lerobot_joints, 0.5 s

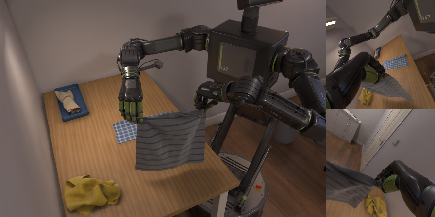R joints 82 42 -64 93 81 -54 4, 590 -98 1093, 24 24 -94, 66 67 34, 0, tips 15 37 124, 23 49 125, 3 49 126, -13 47 121, -28 49 109. L joints 73 41 -54 109 118 -70 -36, 381 34 1091, -5 -33 -94, 17 93 -33, 0, tips 14 -37 125, 21 -50 125, 4 -49 126, -13 -47 122, -27 -49 110. Torso joints 411. Base. Camera 1063 440 1672, -59 -53 -60, -65 76 -4
{"right_j1.pos": 81.7, "right_j2.pos": 42.1, "right_j3.pos": -64.3, "right_j4.pos": 93.2, "right_j5.pos": 80.9, "right_j6.pos": -53.6, "right_j7.pos": 3.9, "right_grip.pos": 0, "right_thumb_x.pos": 15.3, "right_thumb_y.pos": 36.6, "right_thumb_z.pos": 124.3, "right_index_x.pos": 22.9, "right_index_y.pos": 49.5, "right_index_z.pos": 125.4, "right_middle_x.pos": 3.0, "right_middle_y.pos": 48.6, "right_middle_z.pos": 125.7, "right_ring_x.pos": -12.9, "right_ring_y.pos": 46.8, "right_ring_z.pos": 121.2, "right_little_x.pos": -27.8, "right_little_y.pos": 49.0, "right_little_z.pos": 109.2, "left_j1.pos": 73.2, "left_j2.pos": 41.0, "left_j3.pos": -53.9, "left_j4.pos": 108.6, "left_j5.pos": 117.8, "left_j6.pos": -70.5, "left_j7.pos": -35.8, "left_grip.pos": 0, "left_thumb_x.pos": 14.1, "left_thumb_y.pos": -37.4, "left_thumb_z.pos": 125.0, "left_index_x.pos": 21.4, "left_index_y.pos": -49.6, "left_index_z.pos": 125.2, "left_middle_x.pos": 4.4, "left_middle_y.pos": -49.0, "left_middle_z.pos": 126.4, "left_ring_x.pos": -12.9, "left_ring_y.pos": -46.6, "left_ring_z.pos": 121.6, "left_little_x.pos": -27.1, "left_little_y.pos": -49.2, "left_little_z.pos": 109.6, "t1.pos": 411.2, "forward.pos": 0.0, "left.pos": 0.0, "turn_left.pos": 0.0}

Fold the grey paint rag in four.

{"right_j1.pos": 82.1, "right_j2.pos": 40.5, "right_j3.pos": -59.8, "right_j4.pos": 89.5, "right_j5.pos": 92.4, "right_j6.pos": -53.3, "right_j7.pos": -9.7, "right_grip.pos": 0, "right_thumb_x.pos": 16.7, "right_thumb_y.pos": 53.9, "right_thumb_z.pos": 117.9, "right_index_x.pos": 20.0, "right_index_y.pos": 37.8, "right_index_z.pos": 121.1, "right_middle_x.pos": 4.1, "right_middle_y.pos": 42.7, "right_middle_z.pos": 122.7, "right_ring_x.pos": -12.9, "right_ring_y.pos": 46.6, "right_ring_z.pos": 121.1, "right_little_x.pos": -27.7, "right_little_y.pos": 49.5, "right_little_z.pos": 109.1, "left_j1.pos": 73.7, "left_j2.pos": 39.8, "left_j3.pos": -49.7, "left_j4.pos": 109.9, "left_j5.pos": 124.2, "left_j6.pos": -71.3, "left_j7.pos": -35.8, "left_grip.pos": 0, "left_thumb_x.pos": 15.4, "left_thumb_y.pos": -49.2, "left_thumb_z.pos": 122.3, "left_index_x.pos": 20.0, "left_index_y.pos": -42.6, "left_index_z.pos": 123.1, "left_middle_x.pos": 4.6, "left_middle_y.pos": -43.8, "left_middle_z.pos": 124.3, "left_ring_x.pos": -13.0, "left_ring_y.pos": -46.5, "left_ring_z.pos": 121.6, "left_little_x.pos": -27.0, "left_little_y.pos": -49.2, "left_little_z.pos": 109.6, "t1.pos": 410.9, "forward.pos": 0.1, "left.pos": 0.0, "turn_left.pos": 0.0}
